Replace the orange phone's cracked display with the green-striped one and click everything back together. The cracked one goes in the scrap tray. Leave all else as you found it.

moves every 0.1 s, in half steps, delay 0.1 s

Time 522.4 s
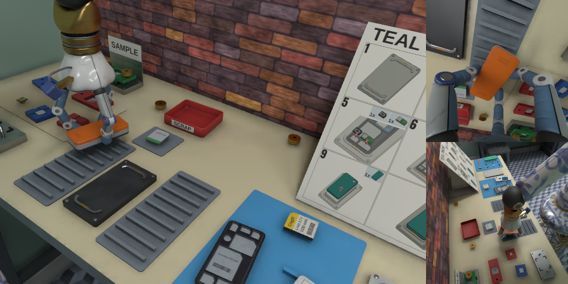C535 R452593389502600499431502572050t500461647i524518645m476519645e414489332

R526496437498486499500
R531498419498482499500
R536498410499480497500
R530498421499484497500
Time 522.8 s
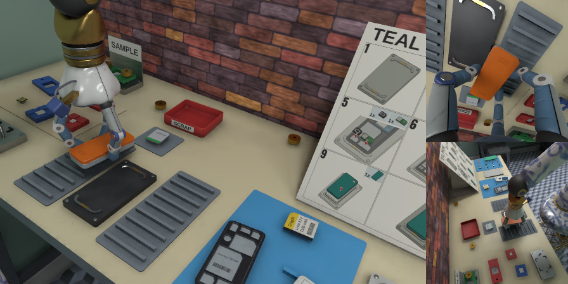C535 R458592374503600499423503564050t500461647i524518645m476519645e417484323

R522500439498488499500
R516502459498492499500
R512506470498494499500
R508516482498496499500
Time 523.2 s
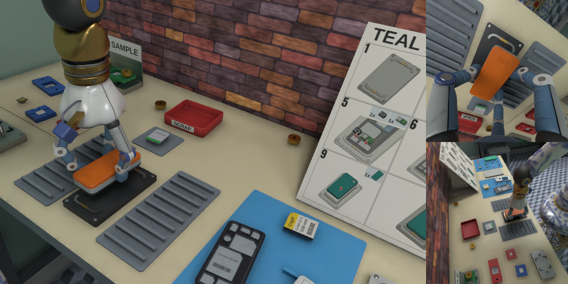C535 R463593362504600499418503557050t500461647i524518645m476519645e420481313

R505522491
R501514498
hold
hold
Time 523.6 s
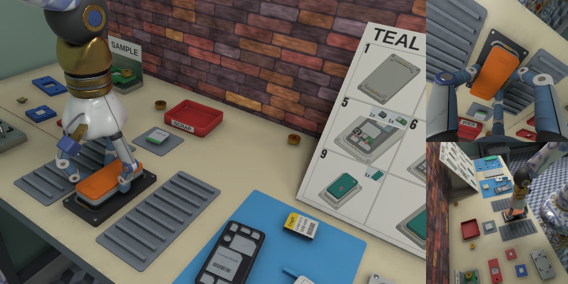C535 R463596360504600498417504556050t500461647i524518645m476519645e420481315

R500500500
hold
R500504500
R500506500i499496500m500494500
R502506501
R502504501502500501500
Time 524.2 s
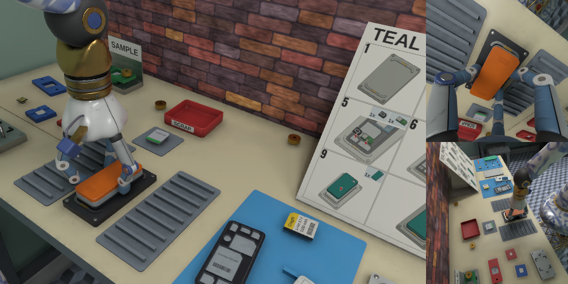C535 R463597360504600498417504556050t500461647i524518645m476519645e420481315

R500504500
R500504500
Ri500495500m501495499
R500502500
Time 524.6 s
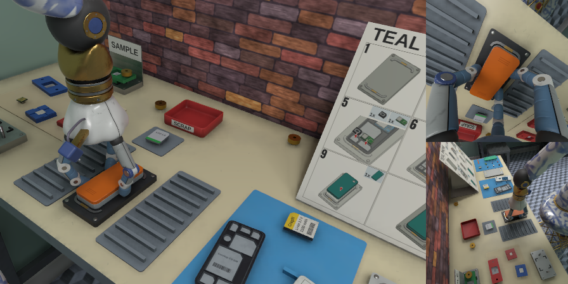C535 R463598360503600499417503556050t500461647i523519645m476518646e421482316

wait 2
Rt500507498i500496499m500496499
Rt500503500i500499500m500499500
Rt500499500i501500500m499500500
Rt500499500i501501500m499501500
Rt500498500i502501500m498501500
Rt500498500i503501500m497501500
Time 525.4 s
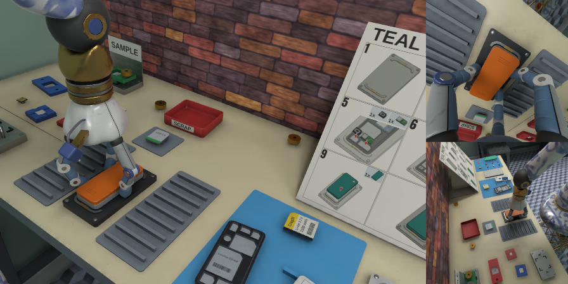C535 R463598360503600499417503556053t500459647i524520645m475520645e421482316

Rt500495500i508503501m492503501
Rt500494499i514504501m488504501
Rt500497499i516504501m489503501
Rt500500499i515503501m493501501
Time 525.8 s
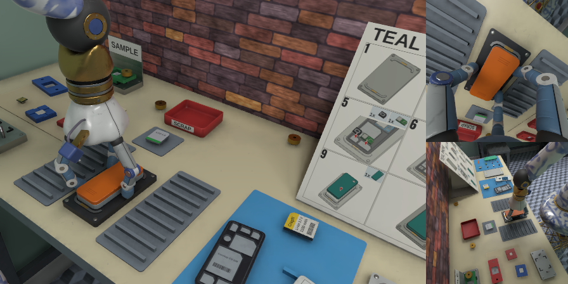C535 R463598360503600499417503556068t500453647i532522646m466523646e421482316

Rt500501500i512503500
Ri509502500m498499500
R500500500i506501501
R500498500i503500501
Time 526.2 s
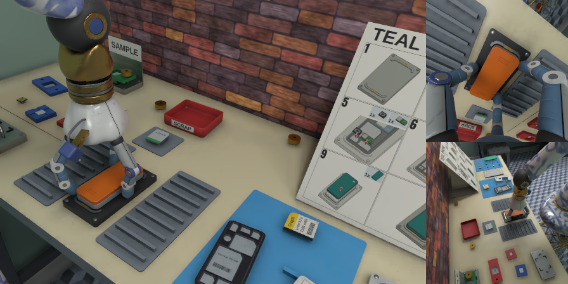C535 R463598360503600499417503556078t500454646i545524646m462523647e421482316

R500496500i500500501
R500492500i498499501
R500486500i494498500
R500480500i494498500
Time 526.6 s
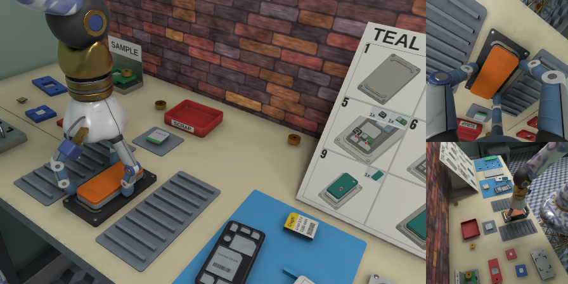C535 R463597360503600499417503556079t500454647i545524647m461522646e421481315

R501476498
R504478497i497500500
R506482497
R514490492499500502500
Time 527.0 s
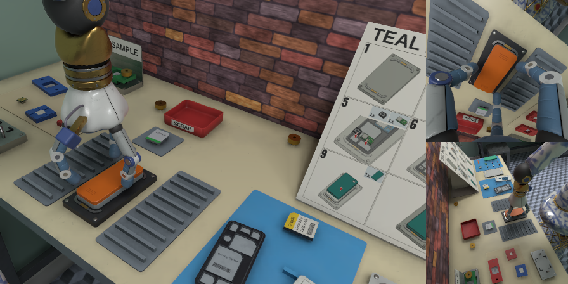C535 R464592360503600499417503556075t500454647i540523647m461522646e420480312

R520496488500500504500e503502504
R524500486502500505500e505502507
R523502483e508502507
R519504486501500503500
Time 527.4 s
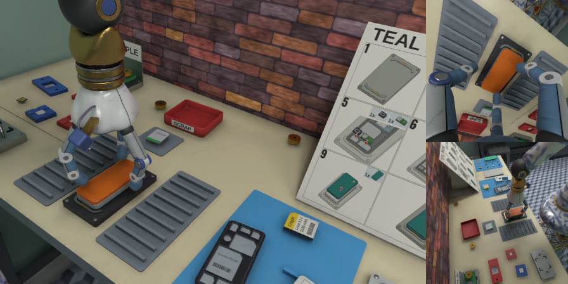C535 R468591357501600500417501556075t500454647i539523647m461522646e421480312

R514504492
hold
hold
hold
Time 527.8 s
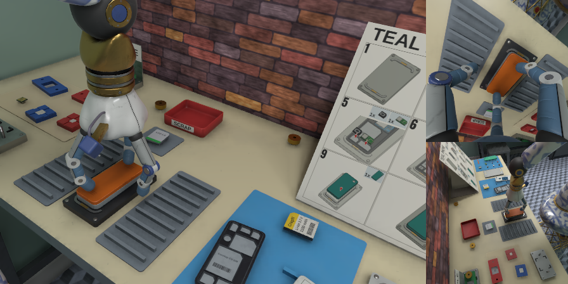C535 R470592356500600500417500556075t500454647i539523647m461522646e422481313

R500502500
R501504498
R501508498
R500508500
R500508500
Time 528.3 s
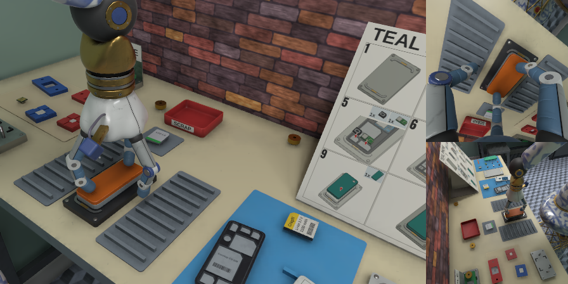C535 R471593356500600500417500556075t500454647i539523647m461522646e423481313

R500510500
R500514500
R500516500m500501501
R500518500
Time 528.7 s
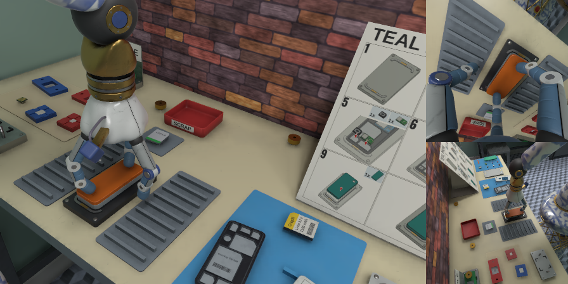C535 R470594356499600500417499556075t500454647i540523646m461522646e423481314

R500520500
R500522500
R500522500i498500501
R500522500m499501502
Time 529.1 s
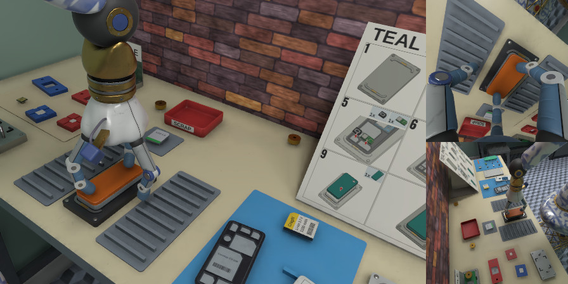C535 R470594356499600501417498556075t500454647i540523645m461522645e423481314

Rm499502502
Ri498500502
Rm499502503
R500520500i497500502
R500510500i497500503
R500500500m498503502
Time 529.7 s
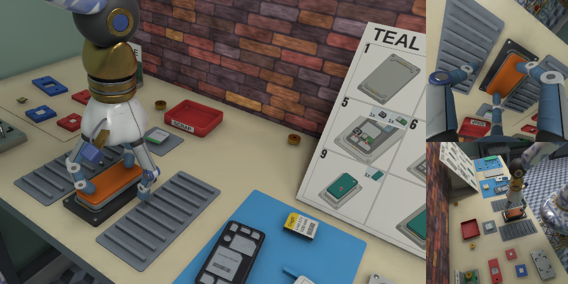C535 R470594356498600501417498556075t500454647i540522646m461522646e423481314

R500490500m498503502
R500482500
R500482500i500500499m500500499
R500492500i501500498m501498498
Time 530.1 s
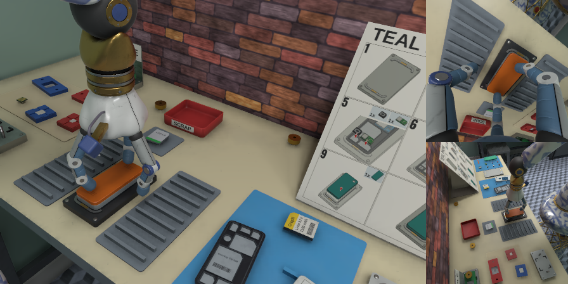C535 R470591356499600500417499556076t500454647i538522648m459525649e423481312

hold
hold
R486502508
R473502519i501500500
R468502521
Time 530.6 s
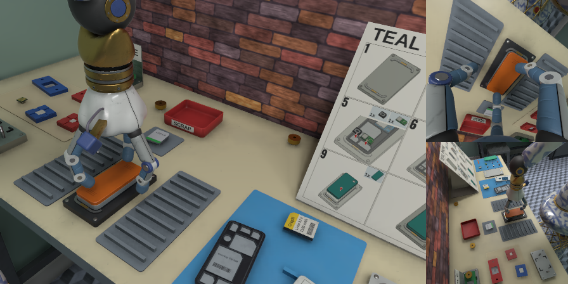C535 R469591356500600500417500556075t500454647i539522646m461523647e422480312

R471502518
hold
R494500503
hold
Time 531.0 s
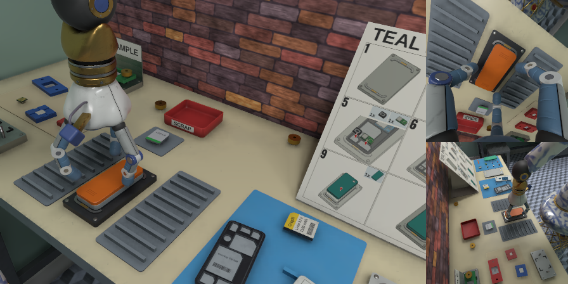C535 R464591360500600500417500556075t500454647i539522646m461523647e421480312

R500500500
R500502500
R500512500
R500520500
R500522500
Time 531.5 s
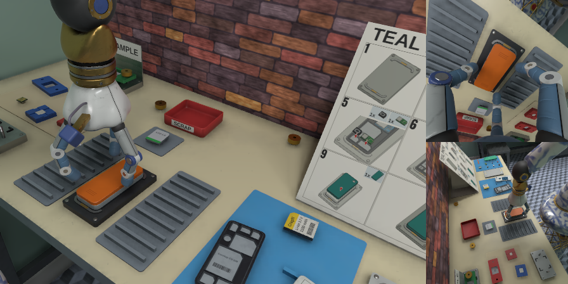C535 R464592360500600500417500556075t500454647i539522646m461523647e421480312

R500520500
R500518500
R502516501
R500510500
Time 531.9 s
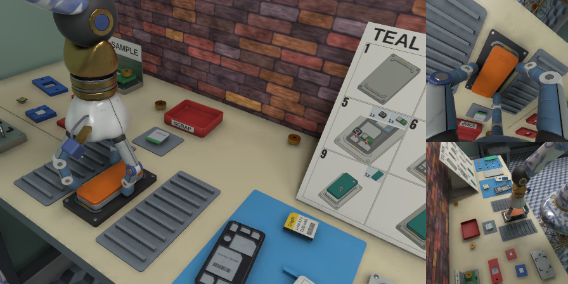C535 R464597360500600500417500556075t500454647i539522646m461523647e421482316

hold
hold
hold
Rt500506500i495497500m505497500
Rt500511500i490495500m510495500
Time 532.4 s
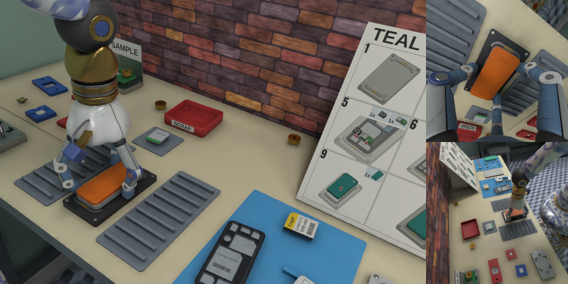C535 R464598360500600500417500556075t500454647i539522646m461523647e421482317

Rt500505500i497498500m504498500
Rt500503499i495497499m505497499
Rt500508498i491493497m509493497
Rt500513497i485490495m515490495
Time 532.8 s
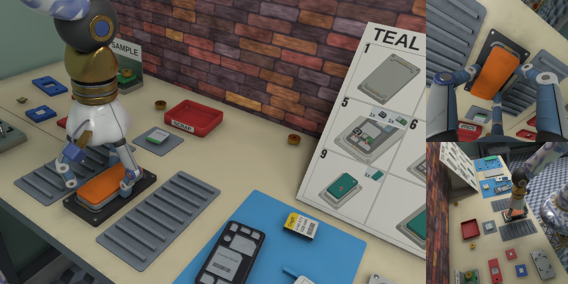C535 R464598360500600500417500556063t500460647i534520647m466520647e421482317

Rm513491496
R500498500t500517496i489489497m511489497
Ri493489497m507489497
Rt500516496i494488497m505488497
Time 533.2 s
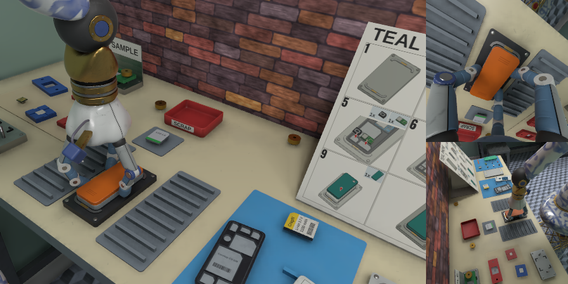C535 R464598360500600500417500556051t500461646i525518645m475518645e421482317

hold
Rt500517496i494486497m505487497
R500498500
R500496500
Ri495486496m505486496
R503496499
R503494499t500518495i496486496m504486497
hold
Ri497486497m502486497
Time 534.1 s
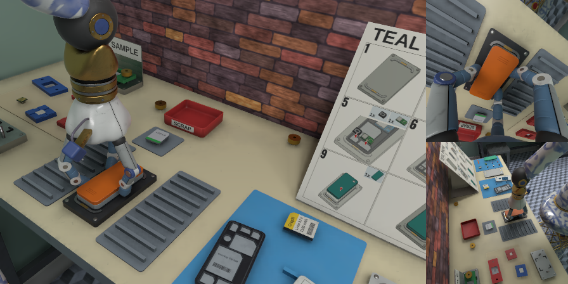C535 R463597360500600500417500556051t500460647i525517645m475517645e421482316

hold
hold
R500496500t500516496i499488498m500488498
R499492502t500514496i501489498m499490498
R499482502t500513497i494495498m506495498
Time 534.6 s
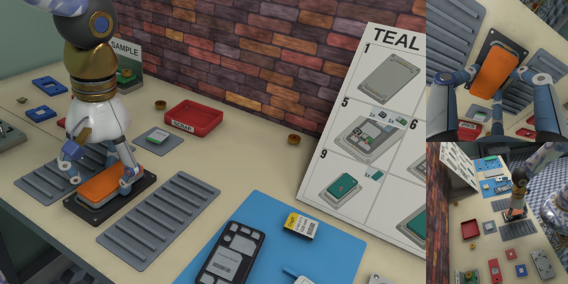C535 R463597361500600500417500556051t500460647i525516645m474516645e421482316

R497474505t500513497i495496498m505496498
R495478513500504500500t500512498i496496499m504496499
R488488525500506500500i498495499m502495499
R483496543500508500500t500510498i498494499
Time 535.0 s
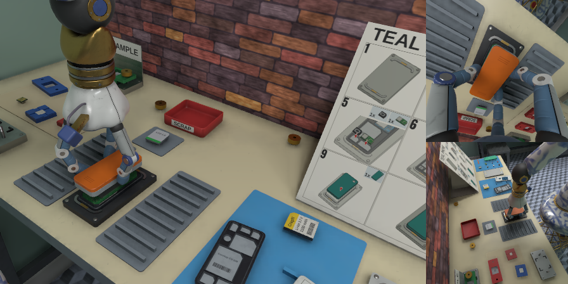C535 R463593363500600500418500558051t500460647i524518645m475518645e421481314

R478498556500512500500e484514541
R472500576500516500500i499494499m501494499
R465500588500520500500
R468502583500518500500
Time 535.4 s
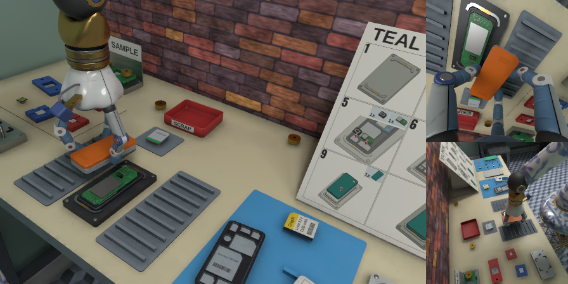C535 R457592377500600499425500566051t500460647i525518645m475518645e417484322

R473502570500514500500t500509498
R479504550500510500500
R486510533502508501500
R495518518
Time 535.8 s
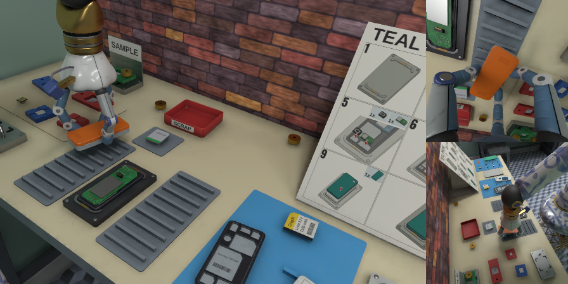C535 R452593390500600498432501573051t500460647i525518645m475518645e414489332

R499524506
R499518502501500498500
R500506500
hold
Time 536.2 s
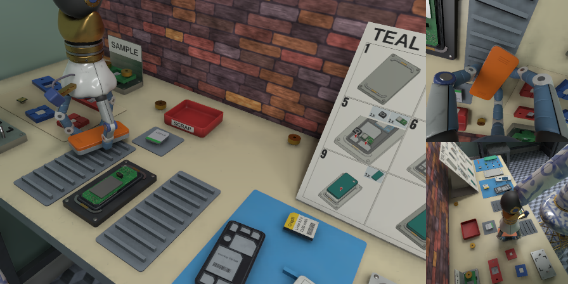C535 R451597392500600499433501574051t500460647i525518645m475518645e414491335

hold
hold
R501504498
R501508498499500502500
R500510500
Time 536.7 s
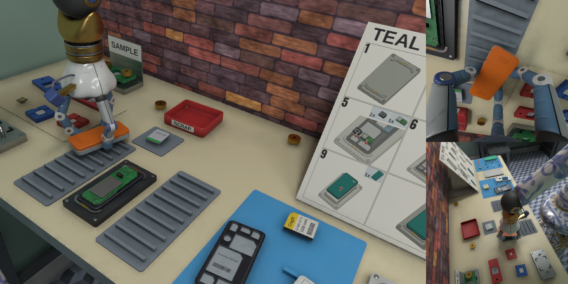C535 R451597392500600499432501574051t500460647i525518645m475518645e414491335

R500508500
R500506500i500494499m500494499
hold
hold
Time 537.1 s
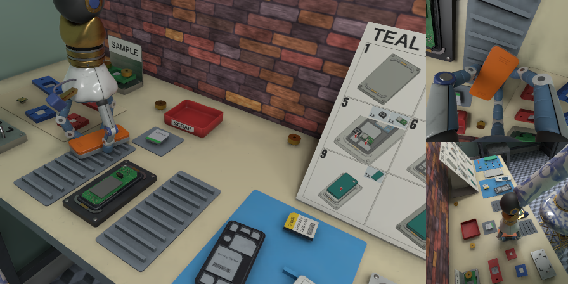C535 R451599392500600499432501574052t500460647i525518646m475518645e415492336

Rt500507499i499496500m500496500
Rt500502500i500498500m500498500
R500500500t500499500i501500500m499500500
Rt500499500i501501500m499501500
Rt500499500i502501500m498501500
Rt500498500i503501500m497501500
Rt500495499i507503500m492503500
Rt500493500i511504501m489504501
Rt500497500i510503501
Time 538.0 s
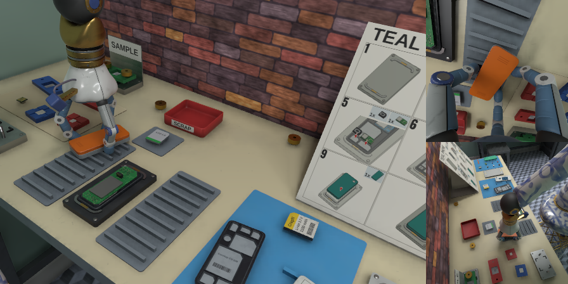C535 R451599392500600499432501574063t500455647i530521646m469520645e415492336

Rt500501500m494502501
hold
Ri502500500m498500500
Rt500501500
R500498500
R500496500
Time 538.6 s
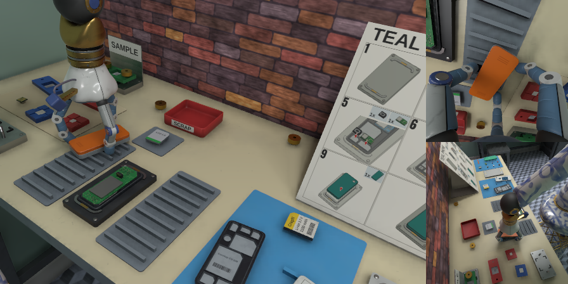C535 R451599392500600499432501574074t500454647i539522647m461523646e415492336

R500486500
R500474500
R501464498
R501460498
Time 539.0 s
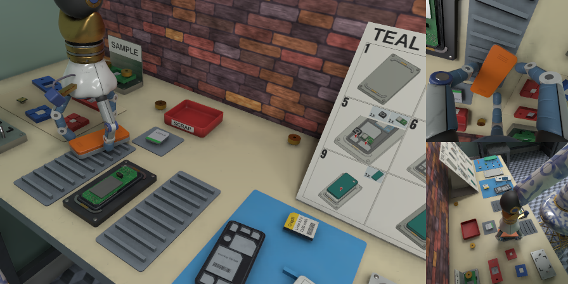C535 R451596392500600499433501574074t500455647i539522647m461523646e414491334

R500474500
hold
hold
hold
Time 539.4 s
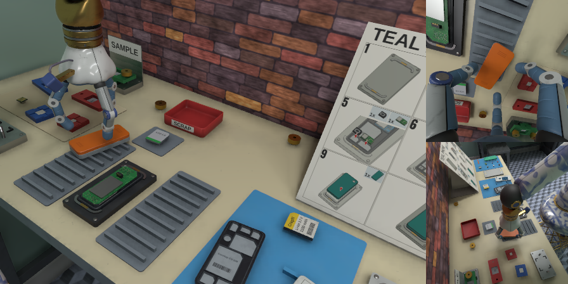C535 R452591392500600499433501574075t500455647i539522647m461523646e414489332

hold
Rt500495502i505503502m495502502
Rt500484503i515509503m485508503
Rt500473501i525514501m475514501
Rt500469498i526515498m474515498
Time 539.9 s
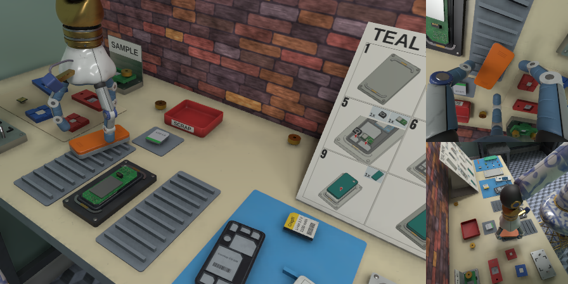C535 R452591391500600499433501574096t500444649i549528649m452528649e414489332

Rt500480497
Rt500490498m491505498
hold
hold
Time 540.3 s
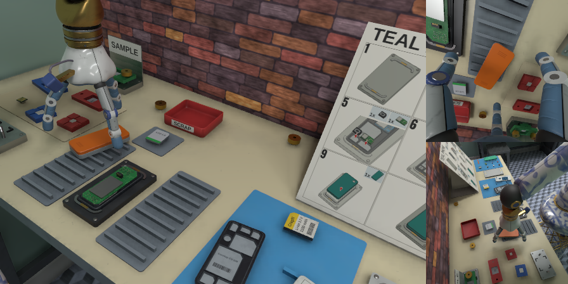C535 R452591391500600499433501574142t500418647i570540647m430541647e414489332

R503498490502498501500t500506500i498499500m503499500
R507498479502496501500t500512500i493496500m508496500
R514498467500494500500t500511500i490494500m510494500e501490482
R519500458500490500500t500509499i491495499m510494499
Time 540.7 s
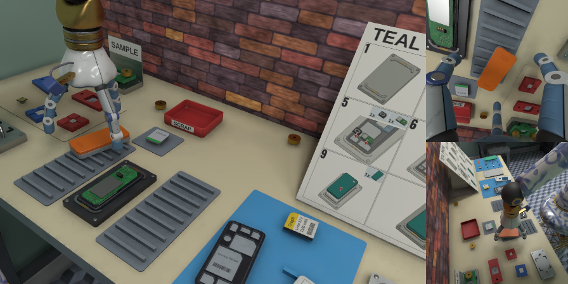C535 R453591388499600500431500572134t500427647i565538647m435538647e415488330

R522500448500488500500t500506499i491495499m509494499
R525498438500486500500t500505500i490495500m510494500
R524498436500486500500t500505500i489494500m511494500
R526498437500486500500t500506500i489494500m511494500
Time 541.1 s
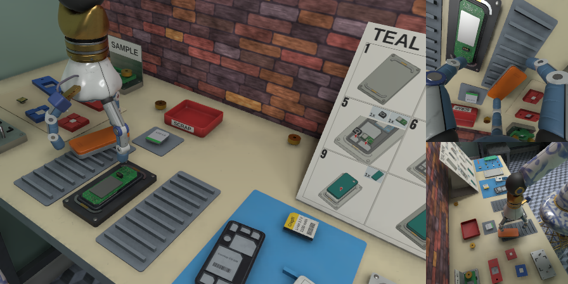C535 R458591375499600500424499565106t500436647i552530647m449529646e418483321

R523500446498488499500t500508500i490494500m511494500
R518500455498490499500t500508500i490494500m511494499
R515500465500492500500t500508500i490494496m511494495
R511500472t500509500i490494492m510494491
